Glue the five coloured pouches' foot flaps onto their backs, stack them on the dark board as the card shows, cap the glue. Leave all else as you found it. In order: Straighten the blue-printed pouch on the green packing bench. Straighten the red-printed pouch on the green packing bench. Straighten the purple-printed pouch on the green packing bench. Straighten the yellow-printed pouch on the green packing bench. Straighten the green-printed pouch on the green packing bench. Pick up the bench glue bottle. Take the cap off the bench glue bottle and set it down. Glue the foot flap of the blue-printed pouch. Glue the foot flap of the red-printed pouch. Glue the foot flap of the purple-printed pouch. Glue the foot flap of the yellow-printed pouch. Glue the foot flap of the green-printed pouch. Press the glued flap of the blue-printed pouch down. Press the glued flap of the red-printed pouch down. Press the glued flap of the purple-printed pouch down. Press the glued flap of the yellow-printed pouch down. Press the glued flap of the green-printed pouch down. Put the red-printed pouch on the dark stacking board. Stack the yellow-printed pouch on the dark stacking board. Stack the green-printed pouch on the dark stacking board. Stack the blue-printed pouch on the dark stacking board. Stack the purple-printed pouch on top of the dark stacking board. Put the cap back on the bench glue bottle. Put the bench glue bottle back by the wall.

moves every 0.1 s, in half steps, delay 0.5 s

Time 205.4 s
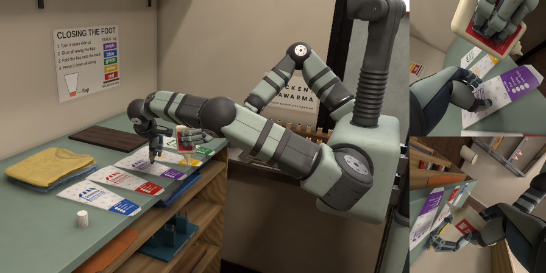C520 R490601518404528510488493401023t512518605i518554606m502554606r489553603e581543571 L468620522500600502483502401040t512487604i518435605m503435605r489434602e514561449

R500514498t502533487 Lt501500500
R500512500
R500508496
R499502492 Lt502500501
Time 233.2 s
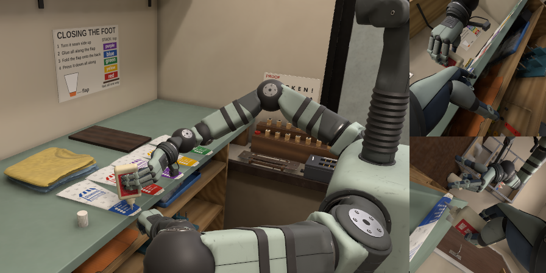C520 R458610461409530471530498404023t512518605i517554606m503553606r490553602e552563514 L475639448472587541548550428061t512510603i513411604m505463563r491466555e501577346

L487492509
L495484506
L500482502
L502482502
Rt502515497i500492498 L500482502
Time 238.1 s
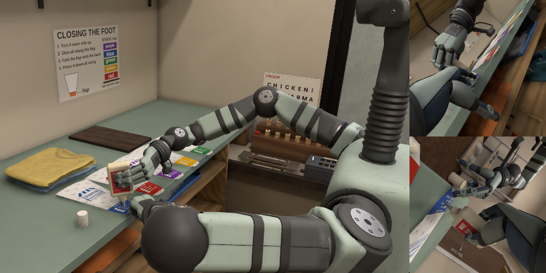C520 R453610464409530471530498404023t512518605i517554606m503553606r490553603e549568513 L469634455472587541548550427060t512510603i512412604m505463563r491466555e499573353

L504478496
L502476478i500502501
L497484464
L491498471i500499500
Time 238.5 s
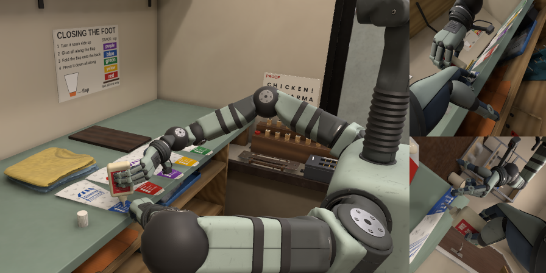C520 R453610464409530471530498404023t512518605i517554606m503553606r490553603e549568513 L469636454472586542548550428061t512510603i513410603m505463563r491466555e499574352

L487510491i500499500
L488512503
L493508507
Rt503515497i500492497r499499500 L498510504
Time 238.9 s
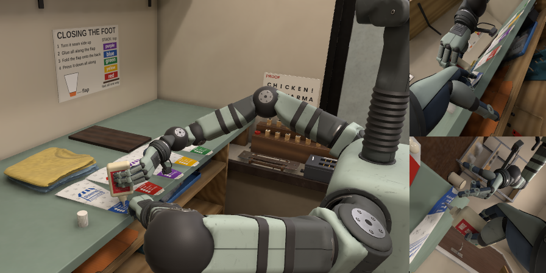C520 R453610465409530471530498404023t512518605i517554606m503553606r490553603e549568513 L469632451472587541548550428060t512510603i513412604m505463563r491466555e501572350

L500514502
L502512500
hold
Li500502501
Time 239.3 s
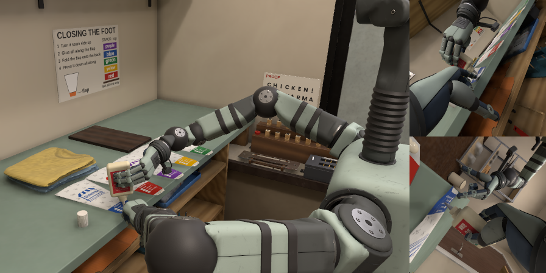C520 R453610465409530471530498404023t512518605i517554606m503553606r490553603e549568513 L466634449472587541548550428061t512510603i513411604m505463563r491466555e502573347

Li500503501
Li500504502
hold
L502500500
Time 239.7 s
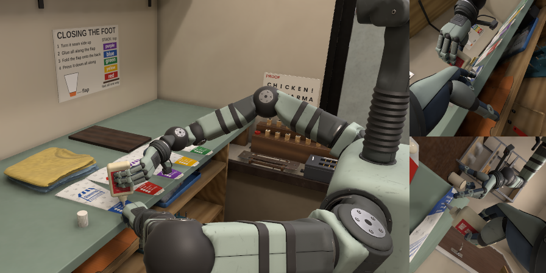C520 R453610464409530471530498404023t512518605i518554606m503553606r488553603e549568513 L466636449472586542548550428062t512510603i513409603m505463563r491466555e501574348

L502492500i500504502
L504484502
L507490509i501503501
L509500513i501500500
L507510509i500498499
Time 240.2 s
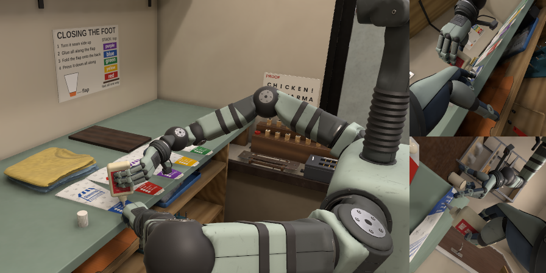C520 R453610464409530471530498404023t512518605i518554606m503553606r488553603e549568513 L466636450472586542548551428061t512510603i512410603m505463563r491466555e501575348

Rr501498499 L504512504i500497499
L502510500
hold
L500498502
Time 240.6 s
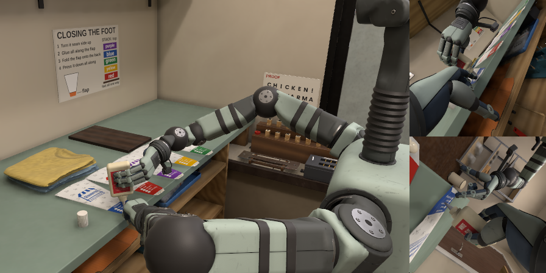C520 R453610464409530471530498404023t512518605i518554606m503553606r488553603e549568513 L467634451472587541548550427059t512510603i513414605m505463563r491466555e501573349

L500488502e502496496
L504480500
R504498500 L513474495i500501500
R504490500 L537474487
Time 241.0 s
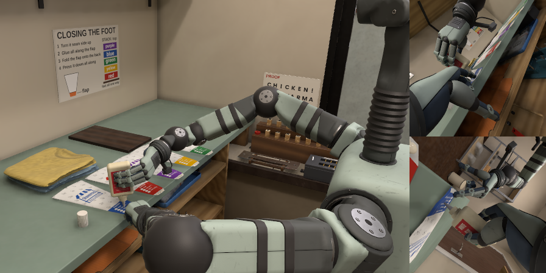C520 R453610464409530471530499404023t512518605i518554606m503553606r489553602e549568513 L467636451472586542548550428061t512510603i513410603m505463563r491466555e500574350

R504482500 L554482481
R504474500 L541490486
R504474500
R502484500t499515497m501496498r499500500
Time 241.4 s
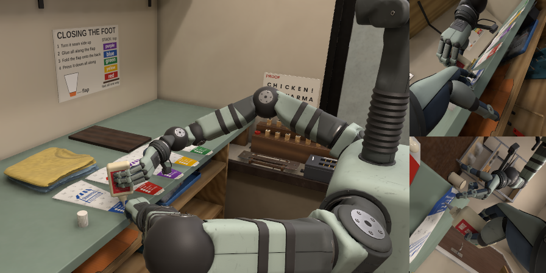C520 R453610465409530471530498404023t512518605i518554606m503553606r489553602e549568513 L467633451472587541548550428061t512510603i513411604m505463563r491466555e501573349

hold
hold
hold
hold
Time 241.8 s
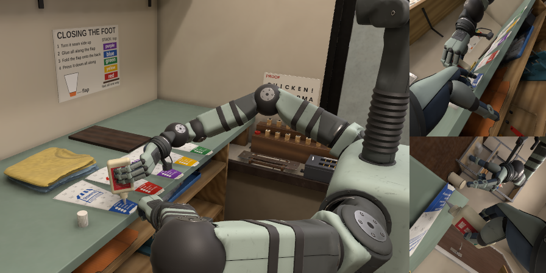C520 R453606465409530471530498404023t514518605i518554606m503553606r489552602e550566513 L475630448472587541548550428061t512510603i513411604m505463563r491466555e504571344

hold
hold
hold
hold
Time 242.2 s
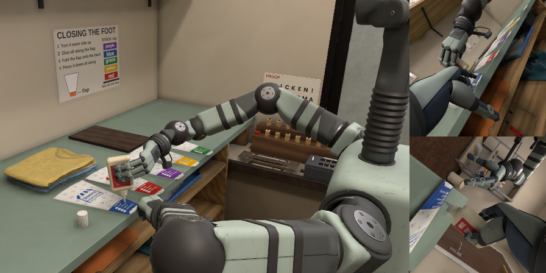C520 R453605464409530471530498404023t514518605i518554606m504553605r488553602e550565513 L475630448472587541548550428061t512510603i513411604m505463563r491466555e504571344

Rt498515497r501499500
hold
hold
hold
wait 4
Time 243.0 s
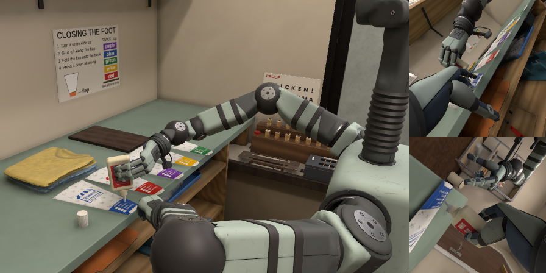C520 R453605464409530471530498404023t513518605i518554606m504553605r489553603e550565513 L475630448472587541548550428061t512510603i513411604m505463563r491466555e504571344

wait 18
R504506502500498500500 L497502506500498500500
R504514504500494500500 L491506509500496500500
R502516504 L487510511
R502512500 L487508509500498500500
R504510498 L487506507
R504506500 L487504509
R504504500 L489506509
L491506507
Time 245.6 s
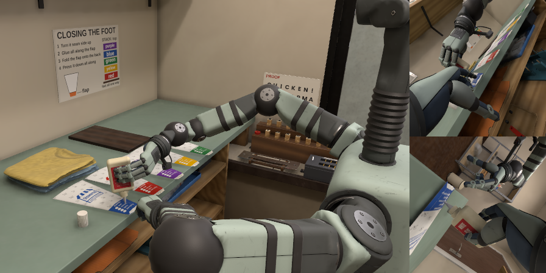C520 R453607465410530470531498405023t513518605i518554606m504554605r489553603e549567513 L474631449472587541549549428061t512510603i513411604m505463563r491466555e503571346

L493506505
L494506503
R502500502t501515496m500496499r500498499 L498510502
L500514500
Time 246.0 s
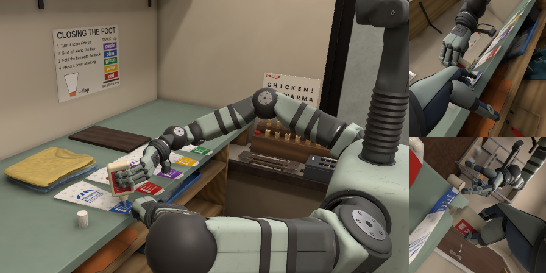C520 R453610465410530469532498405023t512518605i518554606m504554605r489553603e549569513 L471633451472587541550549429061t512510603i513411604m505463563r491466555e501572349

L502510500500498500500
L502506498500498500500
L500496500
L500488500
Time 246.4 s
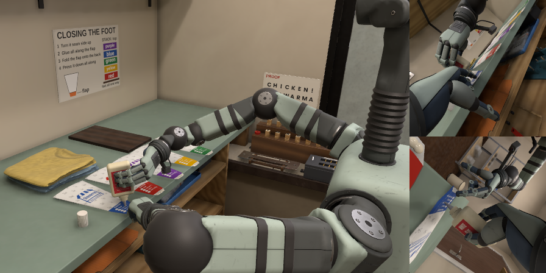C520 R453610465410530469532498405023t512518605i518554606m504554605r489553603e549569513 L469634452472587541550549429061t512510603i513411604m505463563r491466555e500573351

L504478498i500503501
R504498500 L513474495
R504490500 L533476489i500500501e510494481
R504482500 L548482484
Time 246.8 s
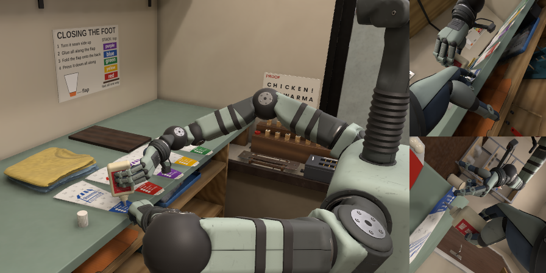C520 R453610465410530469532498405023t512518605i518554606m503554606r489553602e549570513 L469636452471586541550550429062t512510603i513409603m505463563r491466555e500574351

R502474500 L533488487
R502474500 L514494495
R502484500
hold
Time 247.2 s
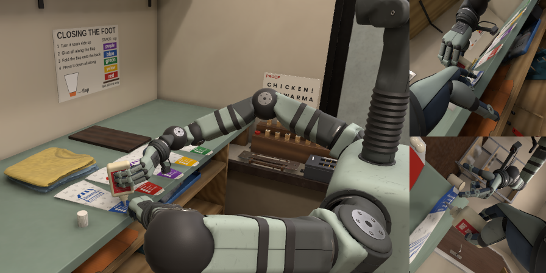C520 R453610465410530469532498405023t512518605i518554606m503554606r489553602e549569513 L469632452471587541550550429060t512510603i513412604m505463563r491466555e501571350

hold
hold
B500496500
B500484500
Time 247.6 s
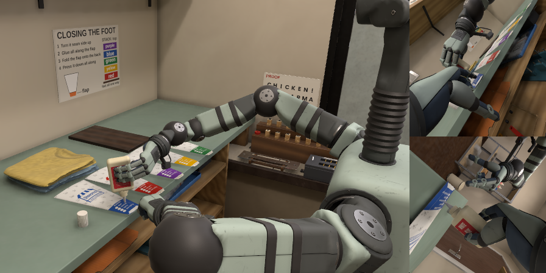C520 R453606465410530469532498405023t512518605i518554606m503554606r489553602e549567513 L476630449471587541550550429061t512510603i513411604m505463563r491466555e503571346

B500468500
B500455500
B500449500
B500451500
